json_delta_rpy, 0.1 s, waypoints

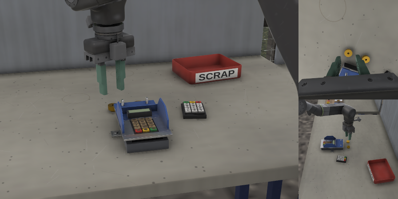R 685 65 62, 0 0 -100, 3 -100 0, 38. Base. Camera -78 519 390, 74 -55 -38, -60 -80 -1

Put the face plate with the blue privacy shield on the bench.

{"arm": {"position": {"x": 0.0, "y": 0.0, "z": 15.0}, "grip": 0.71}, "base": {"forward": 0.2, "left": -0.2, "turn_left": 0.0}}
